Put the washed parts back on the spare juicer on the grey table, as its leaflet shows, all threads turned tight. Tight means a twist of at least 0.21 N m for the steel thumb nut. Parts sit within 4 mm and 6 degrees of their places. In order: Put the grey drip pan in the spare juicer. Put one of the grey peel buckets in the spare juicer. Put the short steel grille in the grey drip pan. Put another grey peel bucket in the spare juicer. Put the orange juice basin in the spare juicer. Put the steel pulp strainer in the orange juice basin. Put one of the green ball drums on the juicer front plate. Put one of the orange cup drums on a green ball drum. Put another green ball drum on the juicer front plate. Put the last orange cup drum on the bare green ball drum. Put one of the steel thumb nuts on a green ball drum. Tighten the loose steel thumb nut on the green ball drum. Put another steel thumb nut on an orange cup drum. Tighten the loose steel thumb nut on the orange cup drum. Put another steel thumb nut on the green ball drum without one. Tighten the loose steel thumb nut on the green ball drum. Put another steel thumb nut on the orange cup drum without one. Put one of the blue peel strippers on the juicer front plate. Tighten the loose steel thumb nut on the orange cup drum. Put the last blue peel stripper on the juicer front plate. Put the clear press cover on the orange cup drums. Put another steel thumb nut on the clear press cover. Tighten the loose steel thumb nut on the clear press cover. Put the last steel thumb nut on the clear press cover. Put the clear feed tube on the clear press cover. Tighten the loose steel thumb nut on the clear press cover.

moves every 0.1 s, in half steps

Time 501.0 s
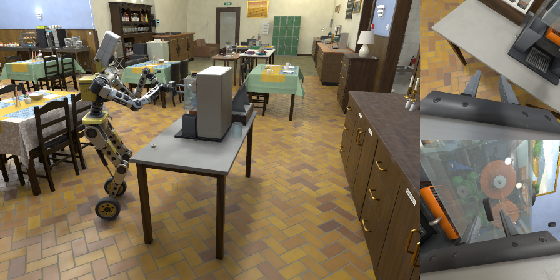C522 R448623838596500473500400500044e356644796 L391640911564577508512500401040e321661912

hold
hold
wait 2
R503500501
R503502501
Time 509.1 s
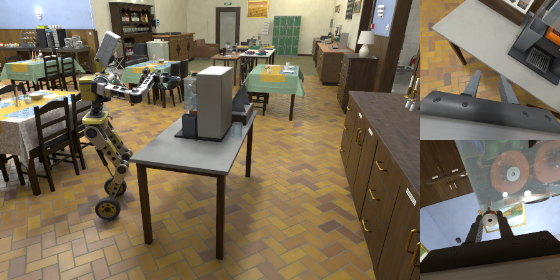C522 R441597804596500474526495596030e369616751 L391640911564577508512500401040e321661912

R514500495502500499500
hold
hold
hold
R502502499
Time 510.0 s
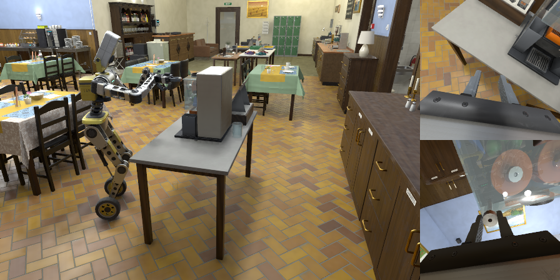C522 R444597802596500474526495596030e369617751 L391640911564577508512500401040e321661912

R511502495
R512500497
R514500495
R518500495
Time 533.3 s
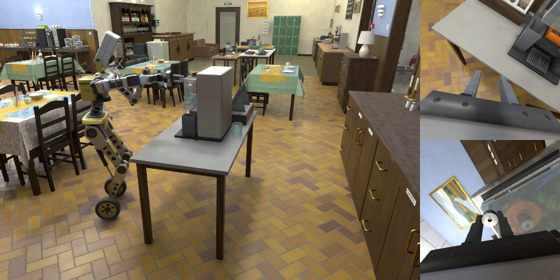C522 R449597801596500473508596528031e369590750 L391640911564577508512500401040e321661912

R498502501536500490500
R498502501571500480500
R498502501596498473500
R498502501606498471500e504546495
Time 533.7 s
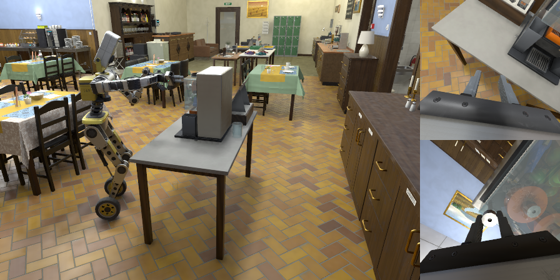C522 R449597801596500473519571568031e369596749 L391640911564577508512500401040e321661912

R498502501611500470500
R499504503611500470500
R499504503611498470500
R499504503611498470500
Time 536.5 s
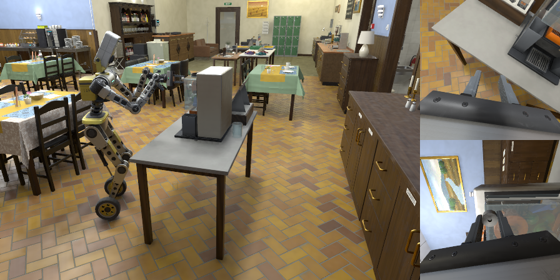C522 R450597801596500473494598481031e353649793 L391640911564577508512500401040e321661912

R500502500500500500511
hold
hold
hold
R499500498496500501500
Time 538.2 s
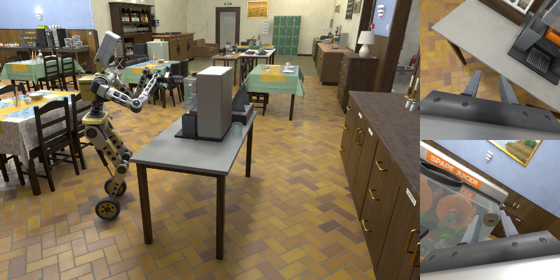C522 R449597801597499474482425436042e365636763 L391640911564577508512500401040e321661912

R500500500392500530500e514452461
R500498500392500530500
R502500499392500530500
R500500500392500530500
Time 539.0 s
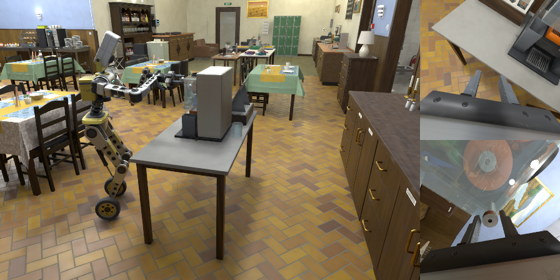C522 R449597801596500473522445580042e370614750 L391640911564577508512500401040e321661912

R501500502391500531500
R501500502392500530500
R501500502392500530500
R500500500392500530500
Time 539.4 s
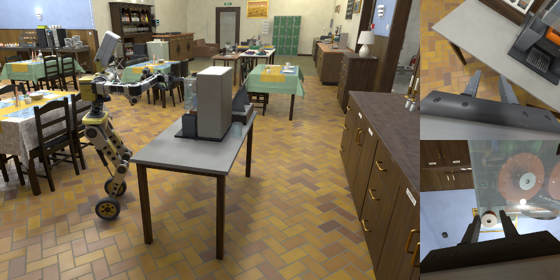C522 R450597801596500473526528593042e370603749 L391640911564577508512500401040e321661912

R498500501392500530500
R498500501394500529500e495444503
R501500502409500526500
R501500502431500520460
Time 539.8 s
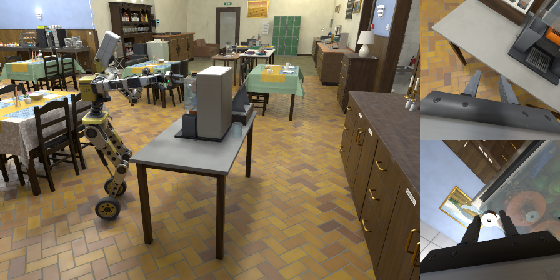C522 R450597801596500473513588545042e369592749 L391640911564577508512500401040e321661912

R500500500462500512460
R498498501488500503460
hold
R498502501507500500500
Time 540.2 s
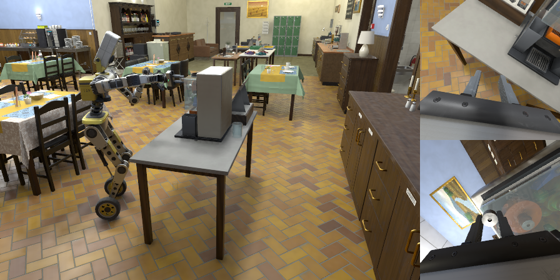C522 R450597801596500473509595529031e369590750 L391640911564577508512500401040e321661912

R498502501538500491500
R498502501574498481500
R498502501596498473500
R500502500604500472500
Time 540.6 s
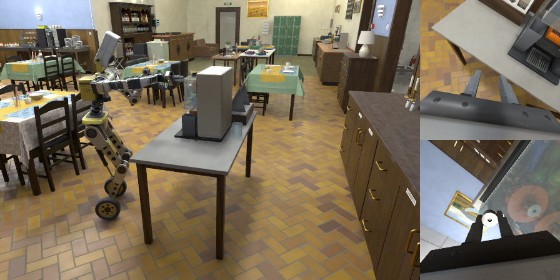C522 R450596801596500473519570569031e369596749 L391640911564577508512500401040e321661912

R500504500609500471500
R500504500611498470500
R499504503611498470500
R499504503611500470500
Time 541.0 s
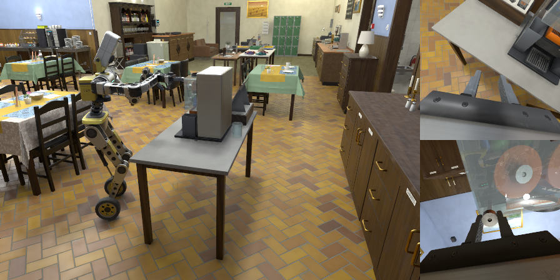C522 R450596800596500473527492596031e370608749 L391640911564577508512500401040e321661912

R499504503611498470500e498546508
R499504503612498469500
R501504504612498469500
R501504504611498470500
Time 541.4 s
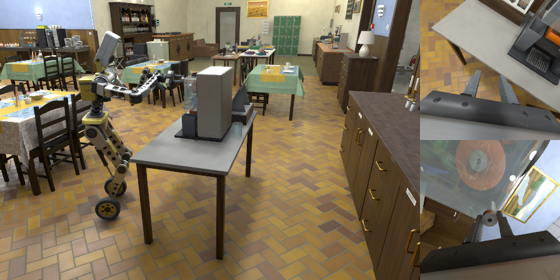C522 R450597800596500473516419556031e369619752 L391640911564577508512500401040e321661912

R501504504609498469500
R501504504609498469500
R501504504609498469500e489550530
R501502504611498470500
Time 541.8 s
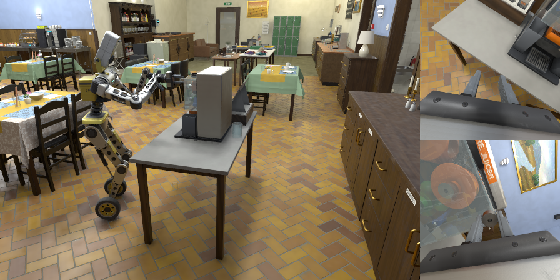C522 R450597800596500473494403478030e367630758 L391640911564577508512500401040e321661912

R501502504611498470500
R501502504611498468500
R501502504611498468500e483540543
R501502504609500469500
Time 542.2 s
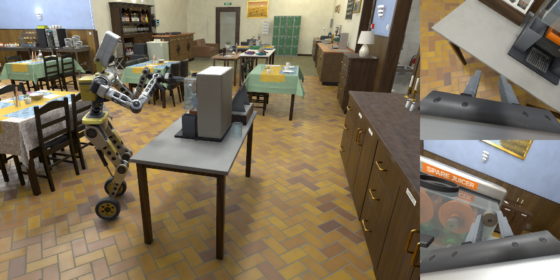C522 R450597800596500473476455414030e364640767 L391640911564577508512500401040e321661912

R499500503609500469500
R499500503611500468500
R499500503612500469500e478526554
R499502503614500468500
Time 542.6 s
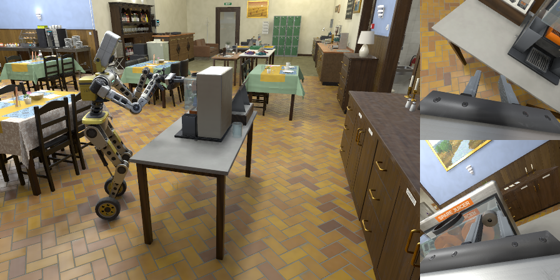C522 R450597801596500473475536410032e360646778 L391640911564577508512500401040e321661912

R499500503616500467500
R498500501611500468500
R498500501596500473500e478508546
R499500498573500479500
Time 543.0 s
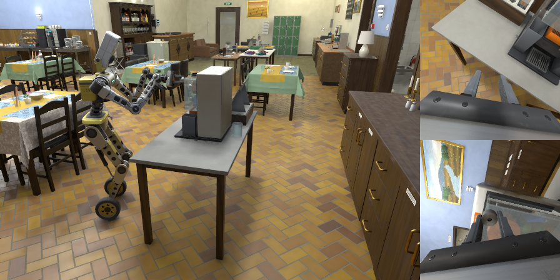C522 R450597801596500473490593463031e354649790 L391640911564577508512500401040e321661912

R499500498544500489500
R499502498518500495500
hold
hold
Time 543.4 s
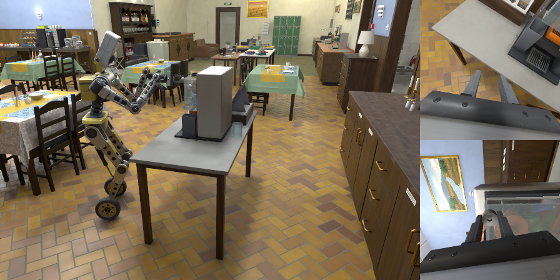C522 R450597801596500473495598481031e353649792 L391640911564577508512500401040e321661912

R499502498523500494500e503500491
R499502498536500490500
R499502498527500494500e500502500
hold
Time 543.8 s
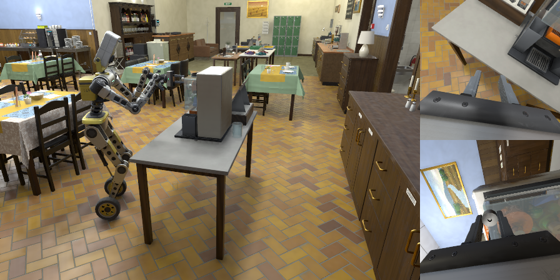C522 R450597801596500473499600497031e354649792 L391640911564577508512500401040e321661912

R499502498504502499500
hold
hold
R499502498500500500519
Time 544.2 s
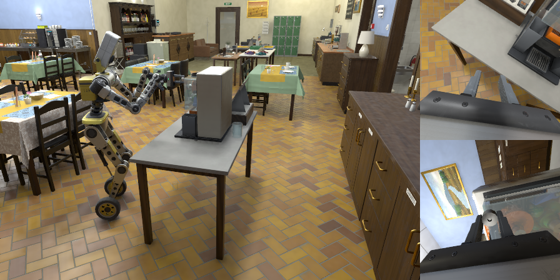C522 R450597801596500473500600499031e354649792 L391640911564577508512500401040e321661912

hold
hold
hold
R498500501498500501500
R491500504483500504500
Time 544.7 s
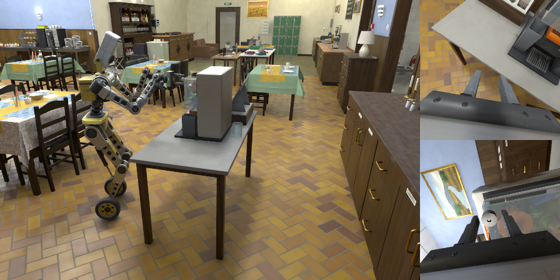C522 R450597801596500473499600498050e354650792 L391640911564577508512500401040e321661912

R480500506464500510500
R468500507439500517500
R456500511419500524500e506508462
R451506507417496528500e507506454
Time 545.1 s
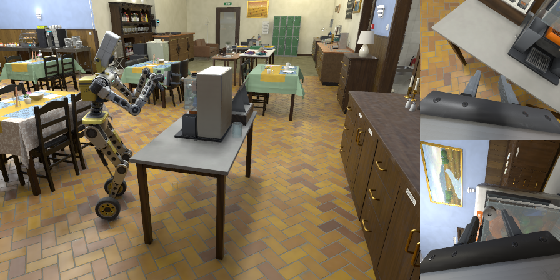C522 R443597803596500473488589456050e354651786 L391640911564577508512500401040e321661912

R454514500423488533500e507504454
R460526491437478539500e506504455
R463536484452470543500e504502453
R461542478460466544500e505500451
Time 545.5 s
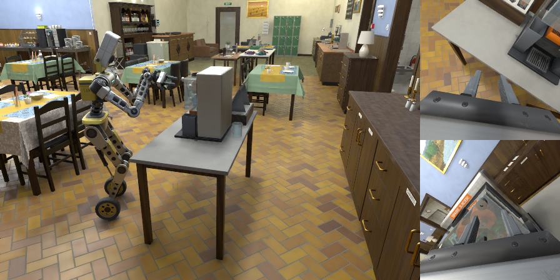C522 R433602801598516485479552417050e355652776 L391640911564577508512500401040e321661912

R460544477463462542500
R463544477464458539500
R461542478464454537500
R458542478468450534500
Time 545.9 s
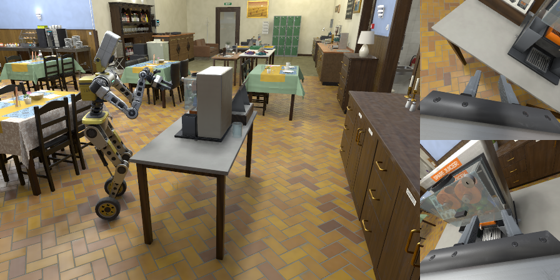C522 R424612796590543507497522403050e356652765 L391640911564577508512500401040e321661912

R457542476469448533500
R457542476472446529500e496488435
R456542479474442525500e491478409
R455540477477440523500e484472395
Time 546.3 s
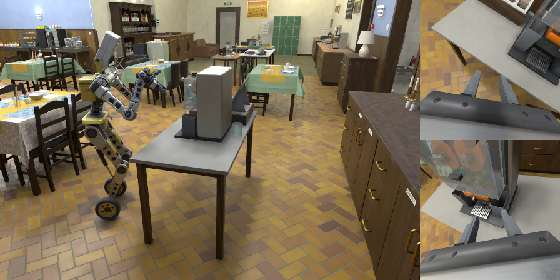C522 R414621791570565529535503406050e354649750 L391640911564577508512500401040e321661912

R457536476480442521500e477466399
R466528482487454516500e478470423
R476520490492470510500e484476448
R488510496496484505500e491488472
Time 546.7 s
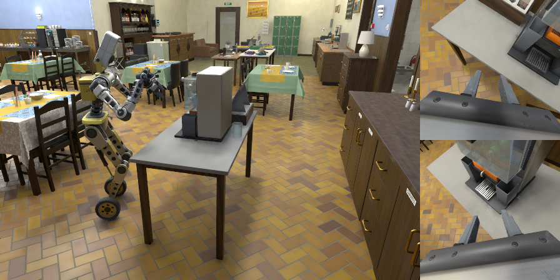C522 R407627787550576542565499424050e350643732 L391640911564577508512500401040e321661912

hold
hold
B500500499
B494500493
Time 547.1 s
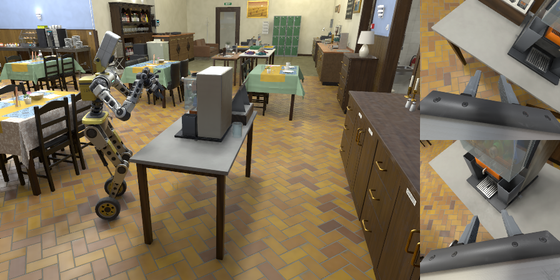C522 R406628787548577542566500425050e349642731 L391640910564577508512500401040e321661912

B484500481
R498500497 B472501467
L498496497 B461502455
R496498498 B452502444
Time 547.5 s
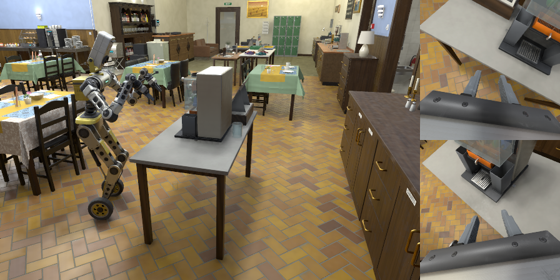C522 R388628772553577537558500418050e329643724 L387640896564577500501500400040e318661906

B445503436
L499498498 B441504430
B439504428
R500500500 B439504427
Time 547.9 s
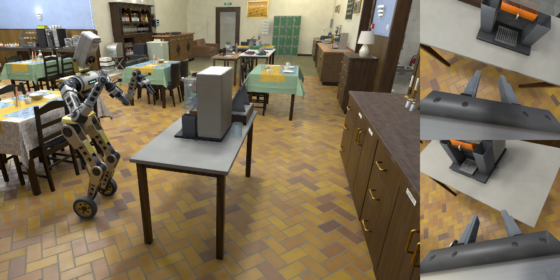C522 R347628749559576525539500408050e282643715 L373640870563577487479500402040e309661895

B440504430
B444504435
B451503442
B460502452
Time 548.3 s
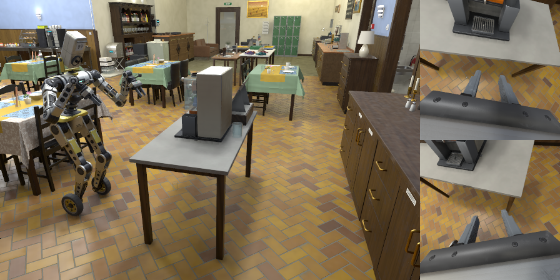C522 R308627736563576513520500402050e235643716 L357640851559577475461500408040e298661887

B470501464
R504502502 L501502502 B481500477
B492500489
R506502501 L504502502 B502500495
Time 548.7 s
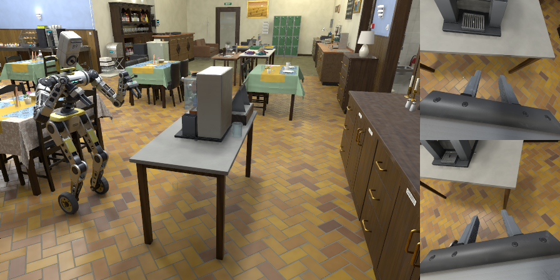C522 R295628734564576509514500401050e217643719 L351640846557577471455500411040e294661885

B509500492
B515500484
L499502498 B522500476
L501502497 B528499469
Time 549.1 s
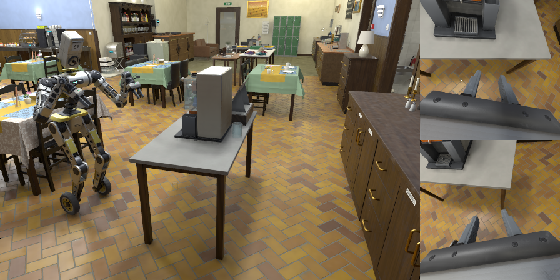C522 R297628726564576505509500400050e218643716 L359640834556577468450500413040e302661878

R501502497 B533498462
B539498456
R499500498 B545498450
B550498445
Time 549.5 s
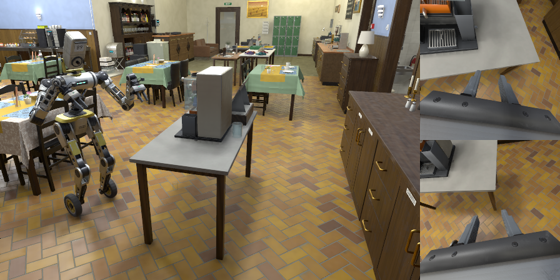C522 R296628705564577496494500400050e217643707 L373640804551577461438500421040e321661857

L501500497 B554497440
R499500498 B558496435
B561496431
B564496428
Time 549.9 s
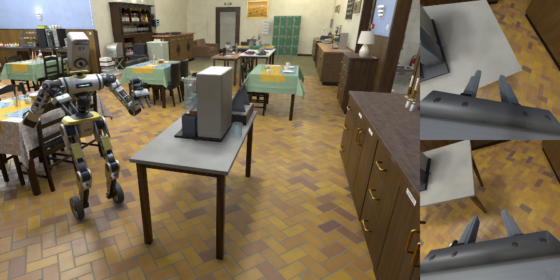C522 R290628677562577483474500403050e213643695 L386640757541577451424500435040e345661821

B567495425
L499500498 B570495423
R499502498 B571495421
B571495420
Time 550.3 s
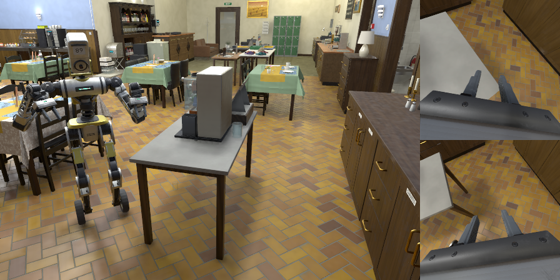C522 R276628645556577469452500412050e206643682 L388640700528577443411500455040e364661773

B571495420
B571495421
B570495422
B569495424
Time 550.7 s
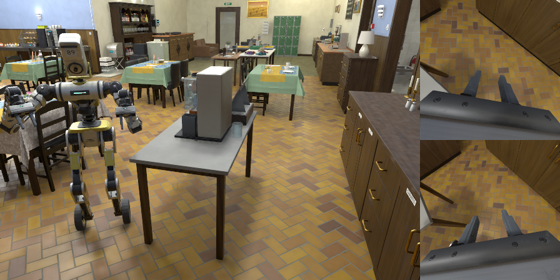C522 R255628617547577456432500427050e195643670 L376640644514577438402500478040e371661720

B567495426
B564496429
B560496433
B556497437
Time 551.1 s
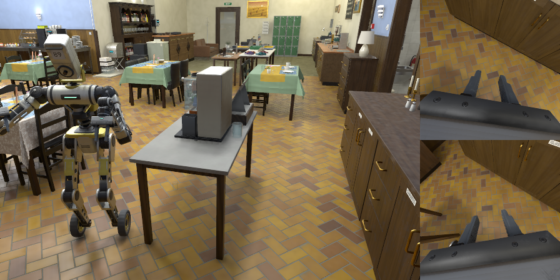C522 R231628598537577447418500443050e183643662 L355640598500577436400500500040e366661672

B552497441
B548498446
L501498502 B543498452
B537498459
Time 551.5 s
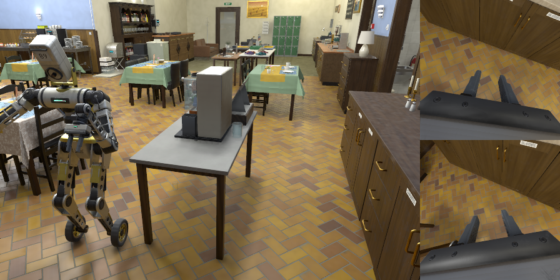C522 R210628587528577442410500457050e173643658 L333640567490577437401500516040e355661638

B532499465
B526500472
R502500499 L501500502 B519500479
L502500503 B513500486
